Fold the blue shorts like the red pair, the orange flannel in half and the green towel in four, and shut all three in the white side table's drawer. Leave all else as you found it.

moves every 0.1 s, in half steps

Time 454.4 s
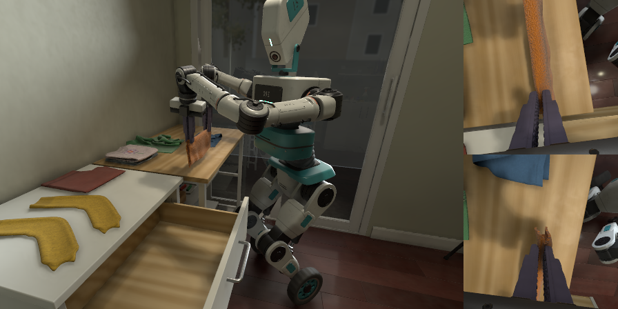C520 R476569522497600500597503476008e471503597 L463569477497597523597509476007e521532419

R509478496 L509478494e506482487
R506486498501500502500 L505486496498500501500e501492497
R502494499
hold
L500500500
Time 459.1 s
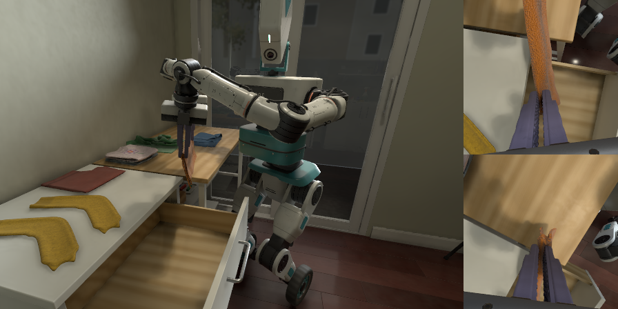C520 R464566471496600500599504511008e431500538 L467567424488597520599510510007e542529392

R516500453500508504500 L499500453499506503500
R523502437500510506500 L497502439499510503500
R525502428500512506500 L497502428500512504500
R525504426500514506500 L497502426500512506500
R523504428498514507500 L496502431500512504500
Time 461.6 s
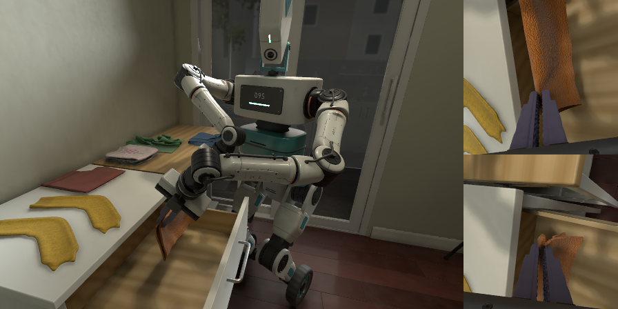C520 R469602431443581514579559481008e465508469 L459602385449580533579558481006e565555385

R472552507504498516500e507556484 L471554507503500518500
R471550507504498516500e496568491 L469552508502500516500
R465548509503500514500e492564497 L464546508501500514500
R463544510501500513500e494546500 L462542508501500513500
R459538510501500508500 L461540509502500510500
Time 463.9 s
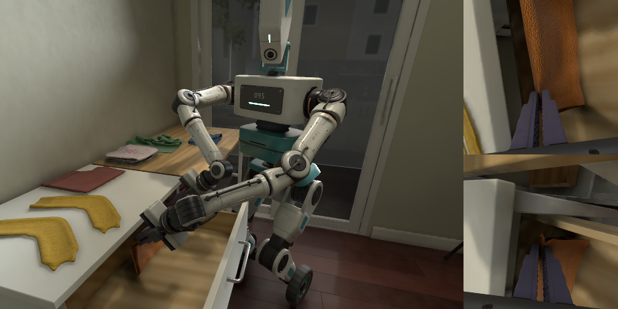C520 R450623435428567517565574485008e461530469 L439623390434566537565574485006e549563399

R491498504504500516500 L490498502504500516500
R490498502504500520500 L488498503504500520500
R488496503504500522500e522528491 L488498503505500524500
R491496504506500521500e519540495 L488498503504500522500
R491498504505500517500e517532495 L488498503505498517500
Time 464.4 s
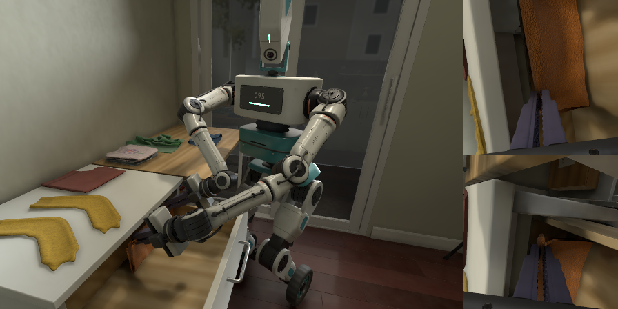C520 R447622436416551520550586489008e467537466 L436622391423550540550586488006e549567402

R493498503503500514500e514520497 L493498503503498514500
R494498502502500510500 L494496502502500510500e494510513
R498500501500500506500 L498498501500500506500e492512518
L503502501e494512513
R504502499 L504504499500500500500e498506507
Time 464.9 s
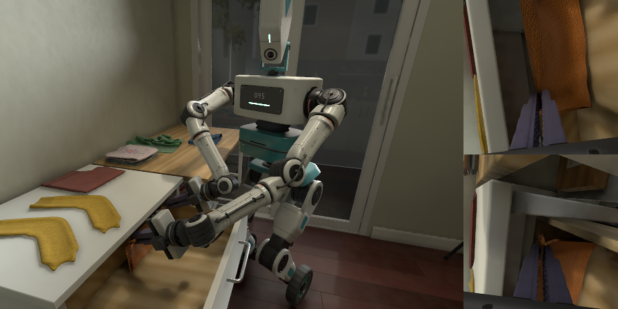C520 R446622437413545520544589490008e469540466 L435622391420545540544589490006e548570405

R508506499500500496500 L507506497499500498500
R514508497500500494500 L511508496498500494500
R517510495497500493500 L517512495499500492500
R522516496498500490500 L519514495499500492500
R520518496498500490500 L522516496498500490500
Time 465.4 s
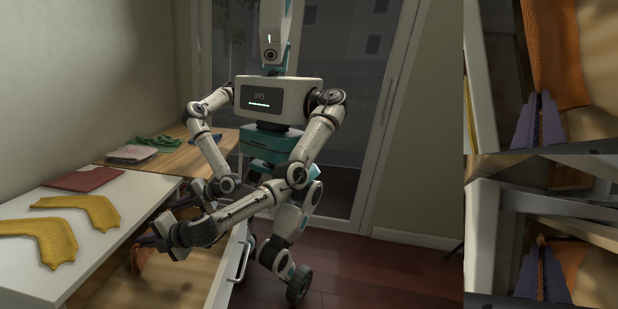C520 R450625436417552520550586489008e470541465 L439625390423550539550586489006e551572404

R520516496498500490500 L522518496497500488500
R522518496497500486500 L522520496497500488500
R520520496496500484500 L521522494496500484500
R518522497496502484500 L519522495495500483500
R520522496496500484500 L516518496496500484500
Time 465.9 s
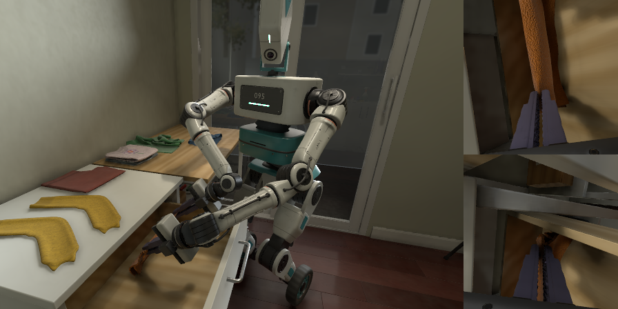C520 R456630434424562518561578485007e468541466 L445630389430561538561578486006e553573403

R512514497498500490500 L512512497498500490500
hold
hold
hold
hold
L498500501499500498500
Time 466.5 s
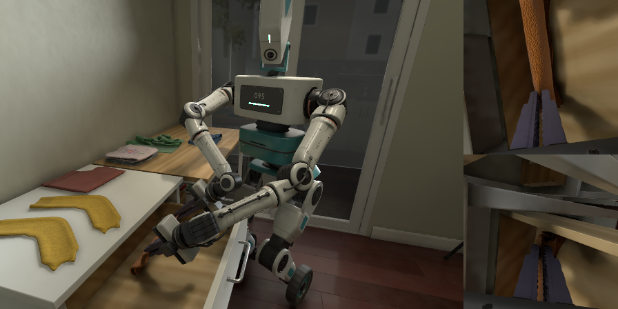C520 R457631434426565518563576485007e468541467 L446631388432563537563576486006e554572402

R500496500 L500498500
R500492500 L500494500500500500500
R502488499 L502488499
R504480500501500502500 L504480499501500502500
R506474500501500504500 L507476497501500504500
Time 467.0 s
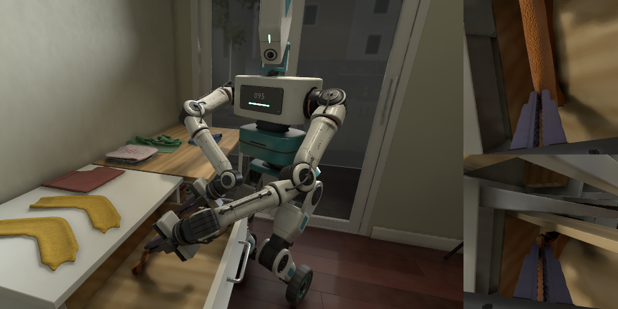C520 R457628434425564518562577485007e467540467 L446628388432563538563577486006e555573401

R512474497501500504500 L512474497501500504500
R514480497 L516480496
R518490497499500498500 L517490495499500498500
R522502496500500494500 L522502496498500494500
R528508495499500492500 L528510495498502490500
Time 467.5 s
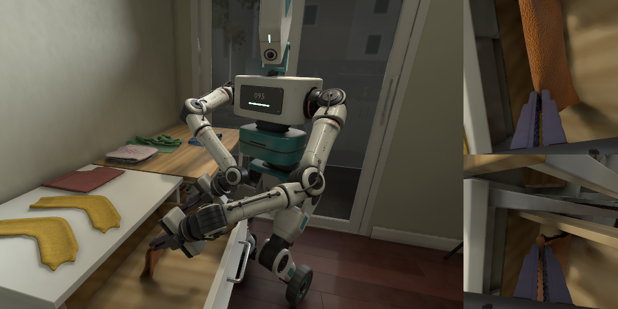C520 R461625433426565518563576485007e469538465 L451625387432563537563576485006e561575399

R530512495498500490500 L528512493498500490500
R528514493498500490500 L525512492499500492500
R519514495 L520514496498500494500
R512512497499500496500 L514512497499500496500
R506508500 L507506497
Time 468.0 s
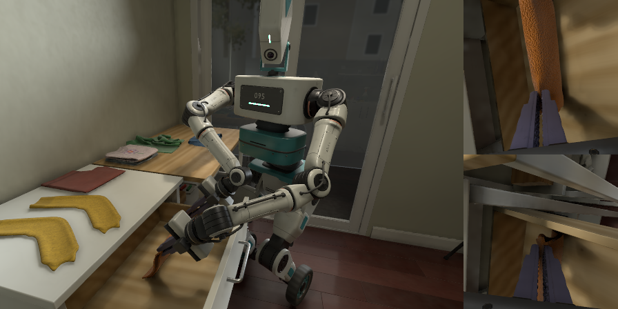C520 R468628431430570516568572484007e471540465 L457628386437568536568572484006e565575398

hold
R502500499
L500500500
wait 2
R500502500499500498500 L500504500499500498500
R501506502499500496500 L502506499498500494500
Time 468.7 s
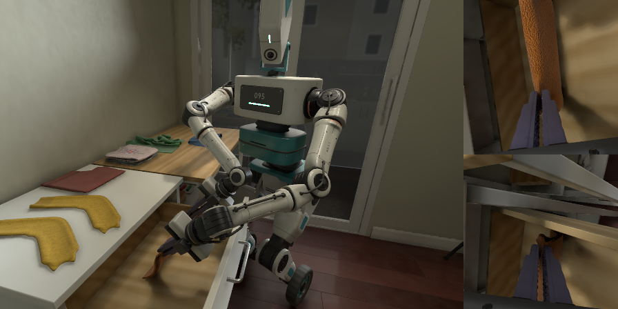C520 R468629431431570516569571484007e471540465 L457629386437569536568571484006e565575398

R501510502499500492500 L502510499499500492500
R502514499497502488500 L502514499497500488500
R504520499496502484500 L504520499496500484500
R506524500495500483500 L506522498495498481500
R506524500497500482500 L504524499495498483500
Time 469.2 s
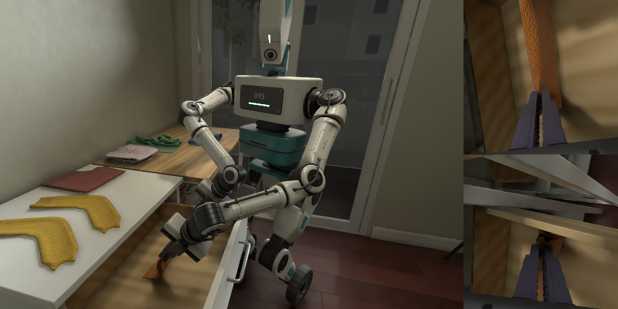C520 R469634431440579514577561482007e466540468 L458633385447577534577561482005e560573398

R504524500498500484500 L504524500496500484500
R506524498497500488500 L508526499497500486500
R506522498497500493500 L507522497498500490500
R506522500498500494500 L507522497497500493500
R506524500500500494500 L506522498498500494500
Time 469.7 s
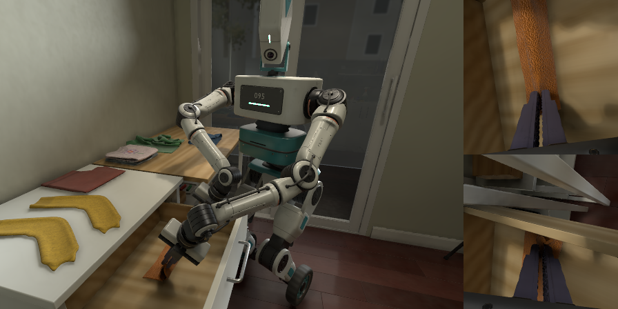C520 R470640431448584512582554480007e463543470 L460640385455583532583553480005e556570399

R508522499499500492500 L506522500498500494500
R508520499497500493500 L507520497500500494500
R506518500498500494500 L507518497500500494500
R506514498500500496500 L506514498498500494500
R504510499 L502512499
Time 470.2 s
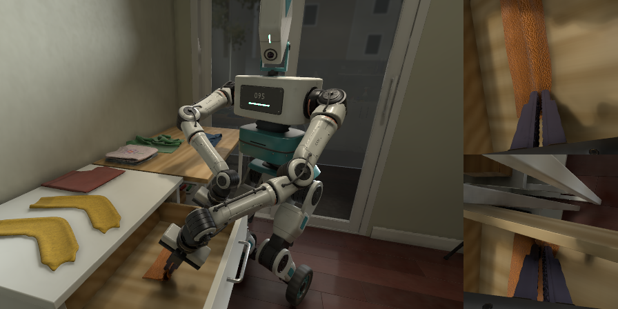C520 R472644430452587512585549480007e463545471 L461645385458586531585549479005e553569400

R503508501499500498500 L500508500
hold
L502502499
R502502499
hold
R500502500
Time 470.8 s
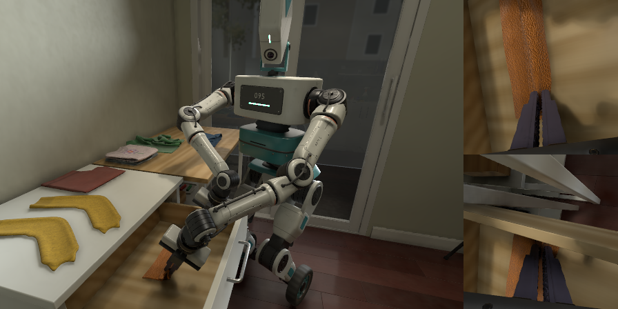C520 R472645430452587511585549480007e463546471 L462645385458586531585549479005e553569400

L500500500499498498500
R500500500499500498500
R502498499500500496500 L502498499500500496500
R504494499500500494500 L504494499500500494500
R508492499498500490500 L506490498499500492500
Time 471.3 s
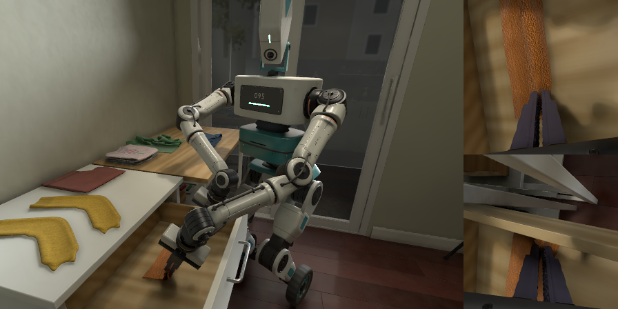C520 R473644430455588511586547480007e462545471 L462645385461587531586546480005e552569400

R512492497497500488500 L509490496497500488500
R514494497497500486500 L512490497499500486500
R516498498496500484500 L516496498496500484500
R518500497498500484500 L518500497496500484500
R519502495499500486500 L519502495496500484500
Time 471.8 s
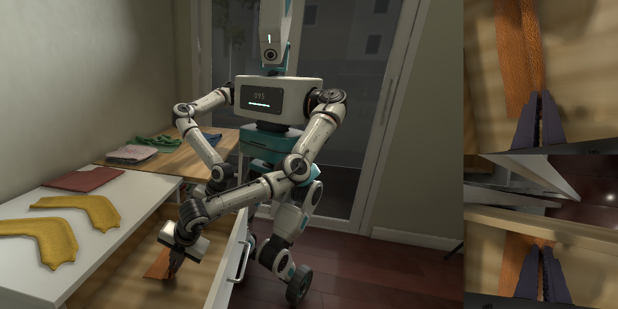C520 R477643429467594508591534478007e457544475 L466643384472592528591535479005e550565400

R522504496497500486500 L522504496499500486500
R520504496497500488500 L520504496497500488500
R516504498498500490500 L516504496498500490500
R510506498499500492500 L511504496499500492500
R506504500 L508504499
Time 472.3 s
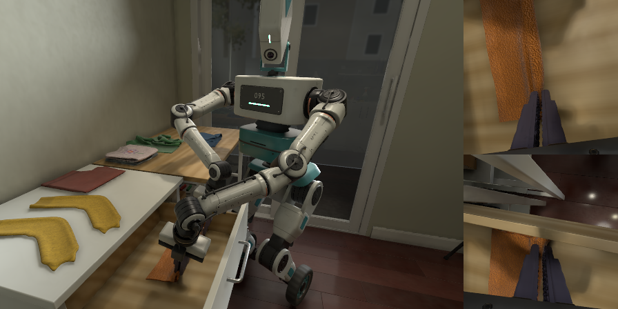C520 R481644428476597506594524478007e455545476 L470644383482595526594525478005e547563400

R502502499499500498500 L504502499499500498500
R502500499
hold
hold
R500498500500500500512 L500498500496498500514
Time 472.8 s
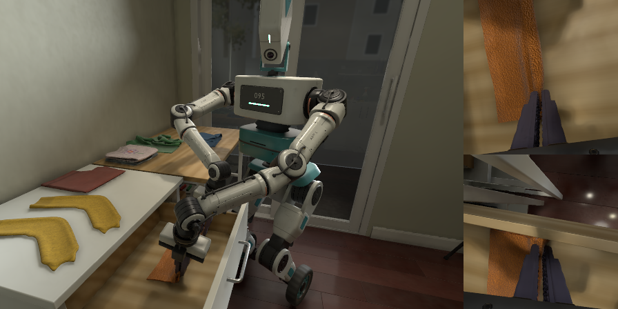C520 R482644428477597506595524478007e455545477 L471644382482595526595524478005e547563400

R502498499499500498529 L501498502493498498531
R502496499498500494500 L504500500490498495500
R504496499497500493540 L504498499489498494530
R504498499498500490528 L504496499486498492500
R504498500498500490500 L504496500487498494500
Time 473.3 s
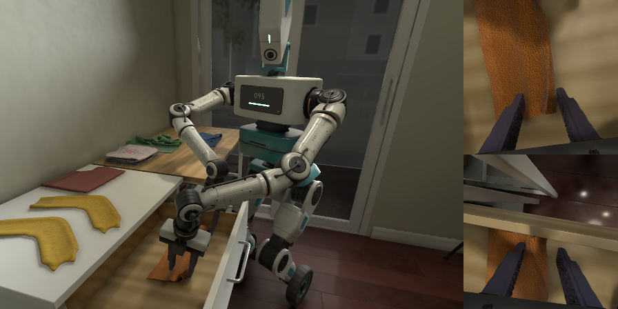C520 R482644428482598504596518477050e453545479 L471643382486598516596518478050e550565399

R504496500 L504498500487498494500e513500495
R506492498499500496500 L506494498488498496500
R507484497 L508484499
R510476498499500498500 L510476498
R510468498 L510468498500500500500
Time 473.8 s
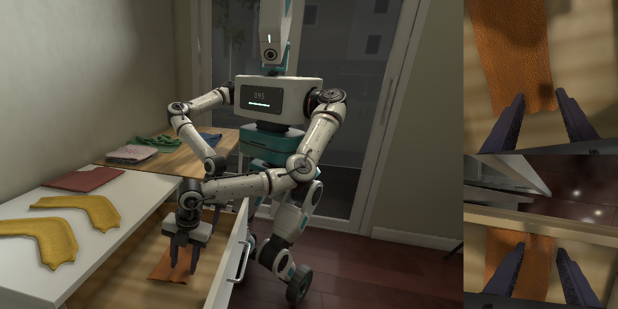C520 R484640427486599503596514477050e451543480 L473640382488599508597514478050e554566397

R508466499 L508464499
R508466499 L506466500
R506470498 L504470499
R502482499 L504482499
hold
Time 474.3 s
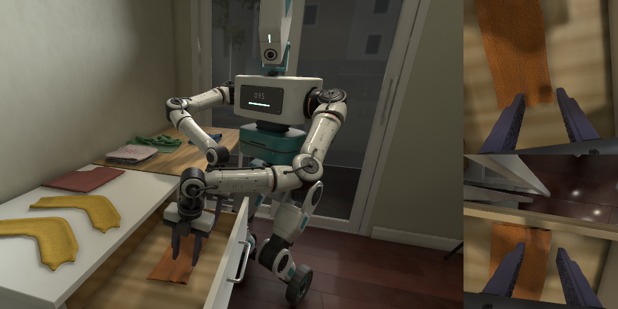C520 R486632427486599503596514477050e450539479 L475632382488599508596514478050e556564394

hold
hold
R500504500 L501504502
R499508498 L500508504498500501500
R499516496501500502500 L501514508499500503500
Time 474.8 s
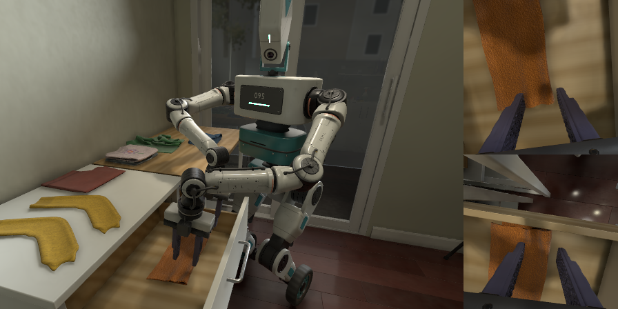C520 R486633427486599503596514477050e450539479 L475633382487599507596514477050e557565394

R498522494 L504520509499500503500
R498530494501500502500 L504530511497500503500
R498536494501500504500 L503538512495500504500
R498538494501500504500 L499540509496498506500
R498536494501500504500 L498538507498498505500
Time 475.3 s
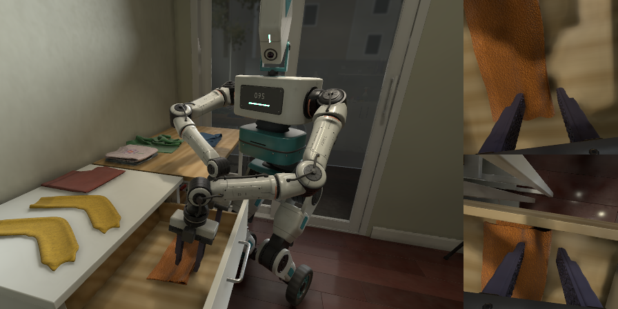C520 R485641425484599504596517477050e454544477 L476641385484599505596517478050e560570395

R497534499500500504500 L499532503500500504500
R498526501500500504500 L498526501500500506500
R498518501500500504500 L498518501
R500510500 L498510501501500502500
R500504500501500502500 L498504501
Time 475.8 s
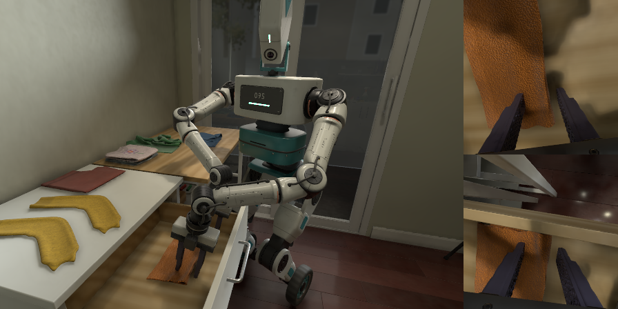C520 R485648425480598505595521477050e458548475 L475648385480598505595520478050e562572397

hold
hold
hold
R496500501 L500498500501502502500
R494500500 L496498500500502504500
R490500502499500503500 L492498501500500504500
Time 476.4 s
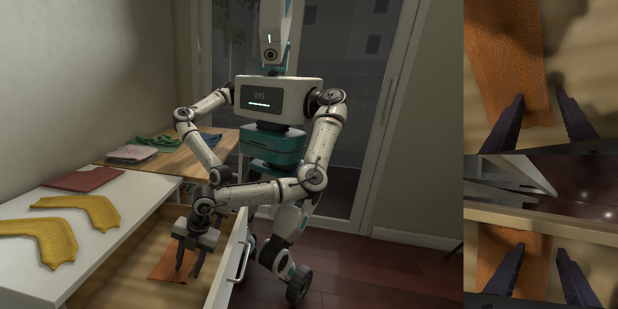C520 R484648426480598505595521478050e458548476 L475648385479598505595522477050e562573397

R484498504500500506500 L486498503501500504500
R479498506501500508500 L481498505503500507500
R475498503501500508500 L476498505502500510500
R474498504504500509500 L476498505501500508500
R474498506504500509500 L474498506501500508500
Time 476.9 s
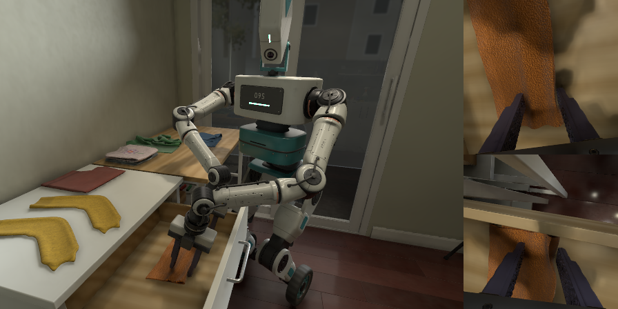C520 R479647427473596506594528478050e457547475 L470647387473596507593528478050e561573398

R474498506502500510500 L474498506502500510500
R474498506502500510500 L474498506502500510500
R474498506502500510500 L474498506502500510500
R474500506502500510500 L476498505501500508500
R472500507502500510500 L476498505501500508500
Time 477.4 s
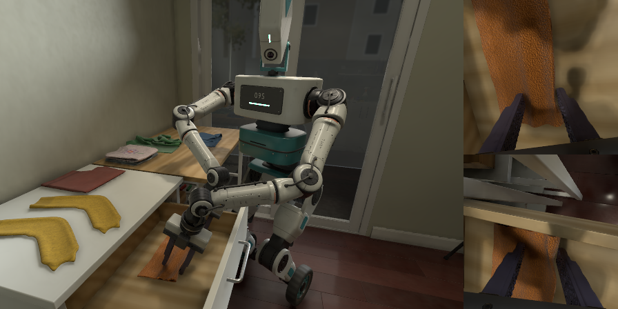C520 R473646428466594508591535479050e457546475 L464646388465593508591536478050e560574400

R474500506502500510500e504494494 L474498506504500509500
R472500507502500510500e502492495 L474498506504500509500
R472500507504500509500 L476498505501500508500
R472500505504500509500 L474498506501500508500
R474500506502500510500 L476498505501500508500
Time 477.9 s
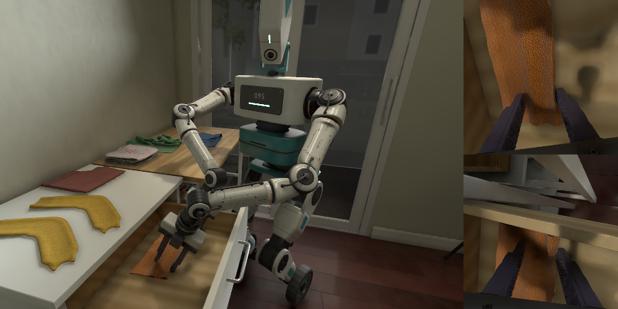C520 R466646430458590510588543480050e457544474 L456646390458590510587544479050e557574401

R476502505501500508500 L476498505501500508500
R481502505500500506500 L482500503502500506500
R484502504500502506500 L489500500502500506500
R492502501 L494500502
R497500499501500502500 L502498499500500500500
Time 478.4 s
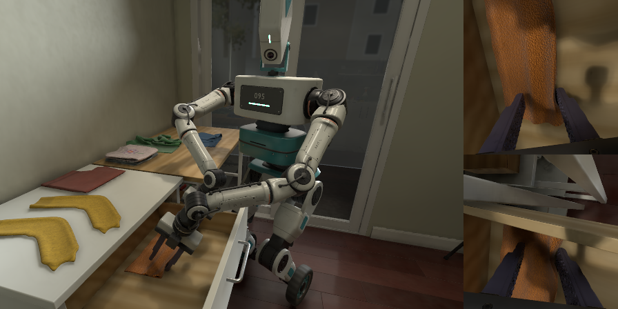C520 R462645431454588511586548479050e457544475 L452645391453587512585549480050e556574403

R506496498499500498500 L509494496499500496500
R519488495500500494500 L519486495497500493500
R531478492498500490500 L528478495498500490500
R538466492497500486500 L536468492497500486500
R540458493495500483500 L541460490495500483500
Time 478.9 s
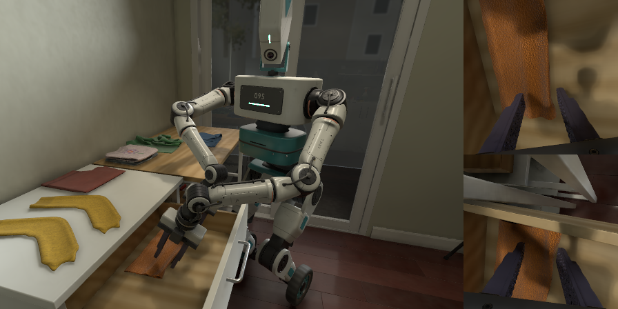C520 R467641429460591509589541479050e455541475 L458640389459591510588542479050e559573399

R542454492496500480500 L539454491496500480500
R538452492497500482500 L538452492497500482500
R529456493496500484500 L530456495498500484500
R522464496497500488500 L522464496497500486500
R514476497499500492500 L512476497499500492500
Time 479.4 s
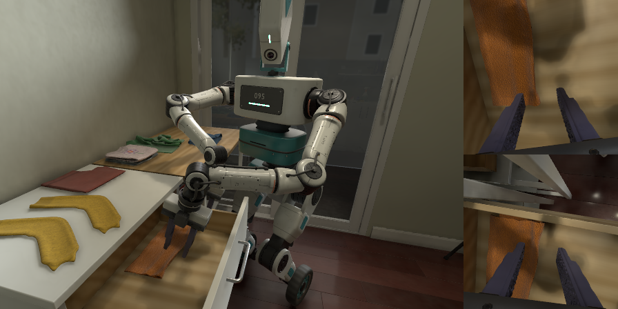C520 R476629427474596506594526478050e451535478 L467628387474596506594527478050e559567394

R506486498500500494500 L508486499500500496500
R502494499
L500496500499500498500
hold
hold
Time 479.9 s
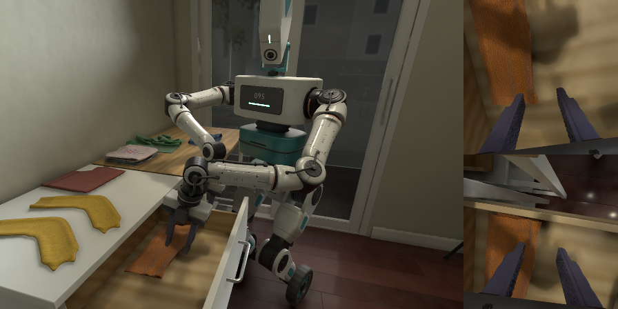C520 R477627427477597505595524478050e450534479 L468626387476597505594524477050e558566394

R503492501 L500494500
R504482500 L500486500
R506466500499500498500 L500470500
R508452499500500496500 L503456501501500497500
R511432500500500494500 L506438500500500496500
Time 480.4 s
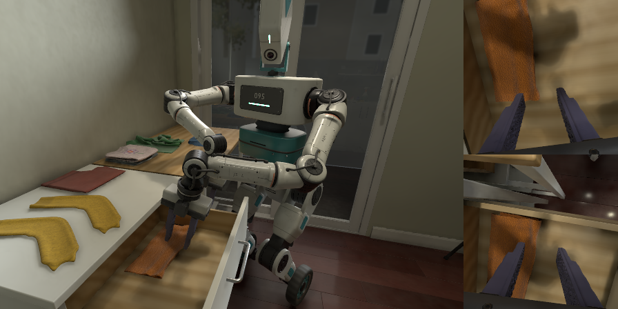C520 R479620427479598505595522478050e449530479 L468620387477597506594524478050e558564392

R512420502499500492500 L511428500499500496500
R512416504499500492500 L515424500499500496500
R511420506500500494500 L516428498500500496500
R509426507500500494500 L518432497500500496500
R508432510499500492500 L521438498500500496500
